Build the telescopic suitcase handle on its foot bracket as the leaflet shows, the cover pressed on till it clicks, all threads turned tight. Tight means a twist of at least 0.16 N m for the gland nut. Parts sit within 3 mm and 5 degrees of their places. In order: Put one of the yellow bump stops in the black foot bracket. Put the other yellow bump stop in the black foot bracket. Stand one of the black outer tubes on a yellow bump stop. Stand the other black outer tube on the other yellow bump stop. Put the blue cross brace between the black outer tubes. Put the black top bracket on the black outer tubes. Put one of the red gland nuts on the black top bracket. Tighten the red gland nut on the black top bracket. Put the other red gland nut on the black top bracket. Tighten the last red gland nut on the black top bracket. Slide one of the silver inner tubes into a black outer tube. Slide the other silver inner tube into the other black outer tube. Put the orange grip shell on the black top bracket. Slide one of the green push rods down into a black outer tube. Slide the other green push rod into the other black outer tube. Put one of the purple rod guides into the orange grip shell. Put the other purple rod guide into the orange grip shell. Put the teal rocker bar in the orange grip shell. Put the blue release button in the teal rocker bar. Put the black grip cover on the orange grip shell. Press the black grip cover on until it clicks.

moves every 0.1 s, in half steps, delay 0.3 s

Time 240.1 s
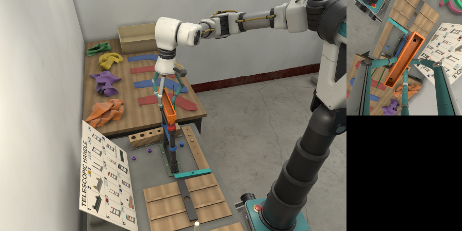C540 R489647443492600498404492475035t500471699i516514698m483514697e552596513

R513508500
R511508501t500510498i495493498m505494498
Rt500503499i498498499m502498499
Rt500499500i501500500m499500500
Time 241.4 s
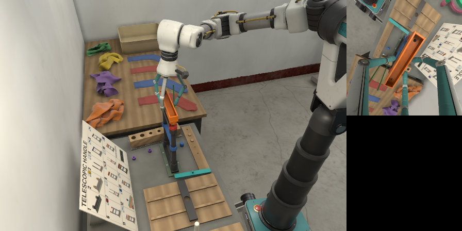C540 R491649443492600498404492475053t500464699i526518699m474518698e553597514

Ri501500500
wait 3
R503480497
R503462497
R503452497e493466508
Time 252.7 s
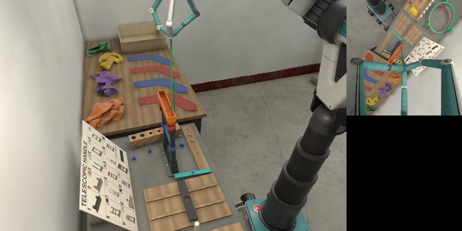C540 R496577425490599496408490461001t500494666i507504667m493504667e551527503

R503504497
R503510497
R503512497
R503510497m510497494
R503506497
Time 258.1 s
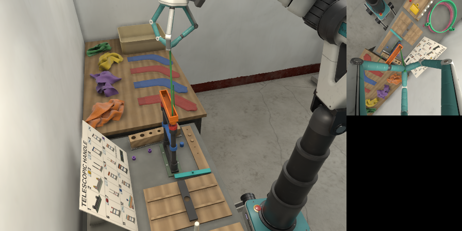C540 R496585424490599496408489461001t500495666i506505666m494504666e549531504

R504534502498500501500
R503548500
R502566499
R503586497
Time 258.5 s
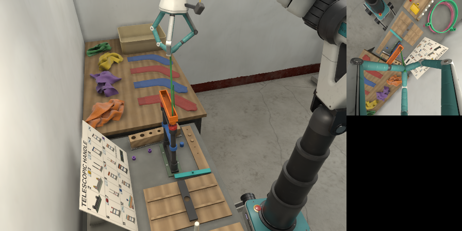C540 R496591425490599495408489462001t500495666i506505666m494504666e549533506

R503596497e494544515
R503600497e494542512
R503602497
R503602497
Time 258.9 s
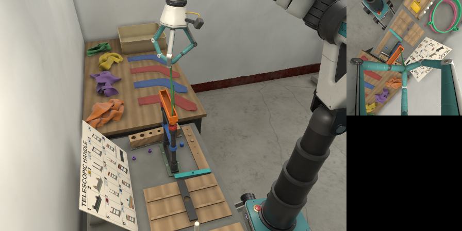C540 R496602425490599495408489462001t500495666i506505666m494504666e548539508

R503602497
R504602499
R504600499e495550507
R503590497e497540505
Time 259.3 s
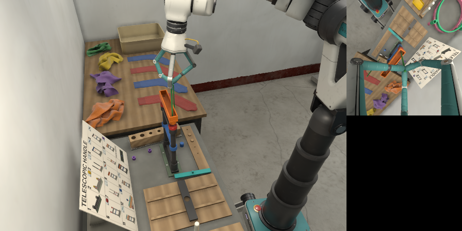C540 R496621425490599495408489462001t500495666i506505666m494504666e547547510

R503576497
R503558497
R502544499
R503534497
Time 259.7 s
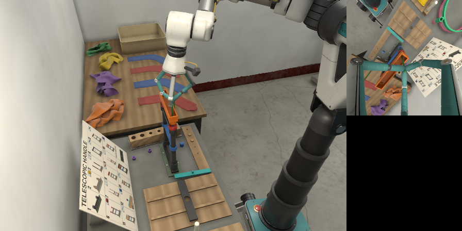C540 R496640426490599495408489462001t500495666i506505666m494504666e545556510

R503528497t500503499i492496495m507497497
R503518497t500501500i497499499m503499499
Rt500499500i501500500m499500500
Ri501501500m499501500
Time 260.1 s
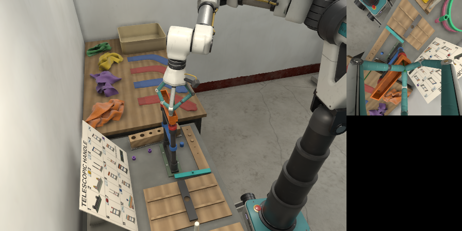C540 R496649425490599495408489462001t500495666i506505666m494504666e545561509

Rt500498499i501501499m499501499
Rt500497499i502501499m498501499
Rt500493500i505503500m495503500
Rt500494501i505502501m496502501
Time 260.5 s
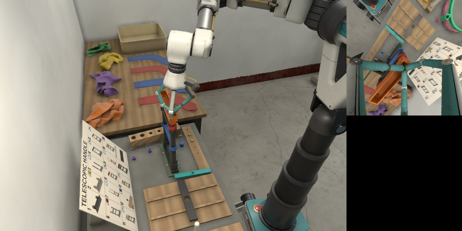C540 R496652425490599495408489462005t500493667i508505667m492505667e544562509

Rt500496501i503501501
Rt500498501
Rm499500500
hold
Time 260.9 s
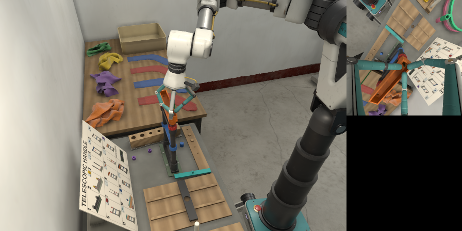C540 R496652425490599495408488462016t500486667i513508667m488508667e544562509

hold
R503480497t500497500i503501500m497502500
R503462503
R503450523502500499500m498501500
R504454550502498496500
R504470584e542486561
R502488608502496493500e550492568
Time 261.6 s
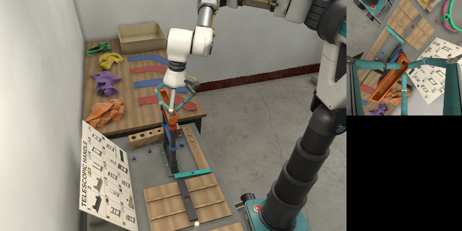C540 R496649426490599494408488462023t500482667i515509667m485509667e545561510

R504498623502496493500
R503502626504496492500
R503502626504496492500
R505502624504496492500e558504559
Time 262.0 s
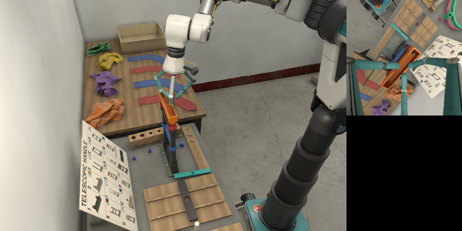C540 R496643439492600495409491460024t500482667i516509667m484509667e551558519

R505502624505496493500
R504502623505496493500
R504510617505496493500
R503518603503496495500
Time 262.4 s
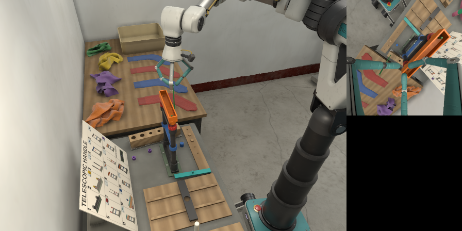C540 R497644462497600496409496458024t500482667i516509667m484509667e562559531

R502534570
R504548533503498497500
R503546507e500510500
R502534496
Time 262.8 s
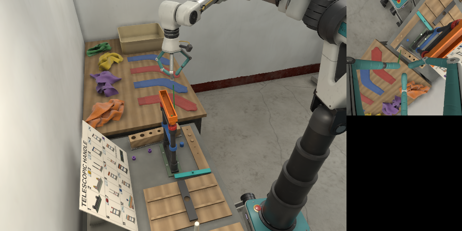C540 R498646484501600498411500455024t500482667i516509667m484509667e571561539

R500516497
R503508497
hold
hold
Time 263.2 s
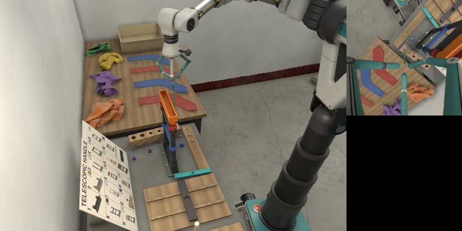C540 R498654489503600499411502454024t500482667i516509667m484509667e571563539

hold
R503508497
R505520496
R505530496498500501500
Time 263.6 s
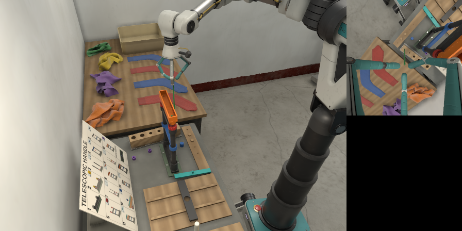C540 R498656489502600499411502455024t500482667i516509667m484509667e571564539

R503534497
R503532497
R503528497
hold
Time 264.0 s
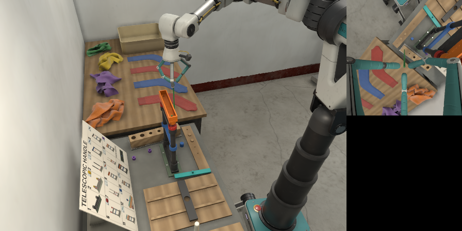C540 R498660488502600499411501455024t500482667i516509667m484509667e571565539

R503506497
hold
Rt500503500i498499500m502499500
Rt500505500i496498500m504498500
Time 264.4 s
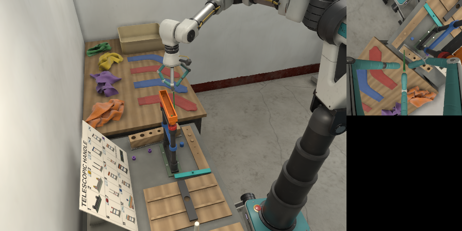C540 R498665488502600498411501455024t500482667i516509667m484509667e571567539

Rt500505500i496498500m504498500
Rt500505500i496498500m504498500
Rt500505500i496498500m504498500
Rt500505500i496498500m504497500
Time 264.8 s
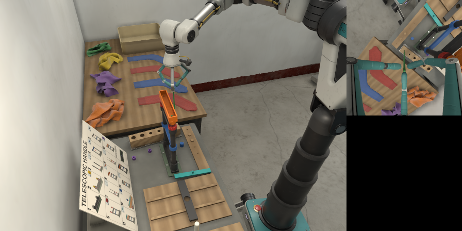C540 R498665489502600498411501455017t500486667i513507667m487508667e571567539

Rt500505500i496498500m504497500
Rt500505500i496498500m504498500
Rt500501500i499500500m501500500
Rt500502497i496498497m504498497
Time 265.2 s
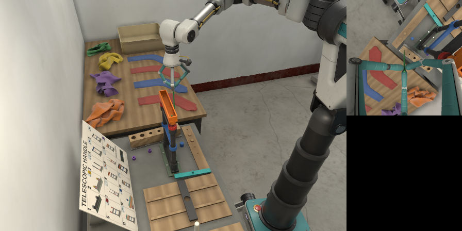C540 R498665489502600498411501455005t500492667i508505667m492505667e571567539

Rt500505496i493495495m507495495
Rt500507495i491494494m509494494
hold
hold
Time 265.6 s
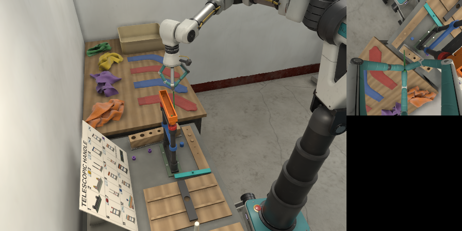C540 R498665489502600498411501455002t500494667i507504667m493504667e571567539

R512484493
R520468489m509496495
R520448489
R512432493
R505412496e509470505
R502396496e508464504
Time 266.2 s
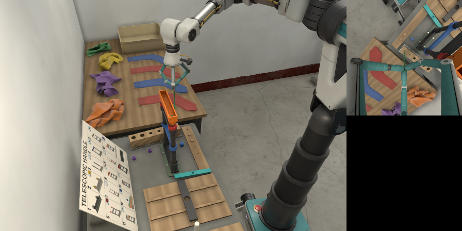C540 R499663488502600499411501454001t500494666i507504667m493504667e572566539

R503388495e507464502
R505386491e506466501
R509386485
R512386477501500502500t500505498m508495495
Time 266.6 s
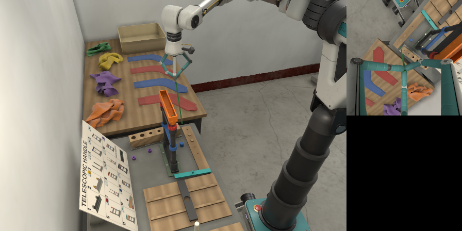C540 R500648487502600498411501454001t500495666i507504667m493504667e574562541

R515386467500498503500
R519386459500496503500
R517386451500496503500e492460486
R515386445500496503500e487454480
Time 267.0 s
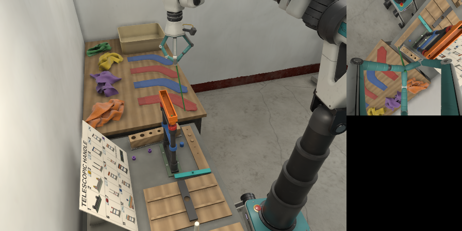C540 R501628485501600498411500455001t500495666i507504667m493504667e575555541

R506386441498496504500i491496494e482450474
R496386441498494504500e478452469
R483386444497494505500e473452463
R473390450498494507500e472452459
